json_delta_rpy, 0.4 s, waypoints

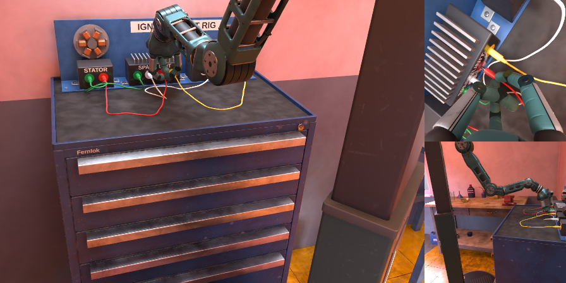R 575 -270 1009, 23 -27 -94, -79 51 -34, 14, tips 0 29 105, 7 4 149, -7 4 149. Base. Camera -199 643 1418, 48 -74 -47, -83 -56 5

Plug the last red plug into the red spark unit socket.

{"arm": {"position": {"x": 8.8, "y": -6.2, "z": -0.1}, "grip": 0.08, "thumb": {"thumb_x": 0.0, "thumb_y": -0.1, "thumb_z": 0.1}, "index": {"index_x": -12.9, "index_y": -7.0, "index_z": -8.9}, "middle": {"middle_x": 12.9, "middle_y": -8.0, "middle_z": -9.0}}, "base": {"forward": 0.2, "left": 0.0, "turn_left": 0.0}}
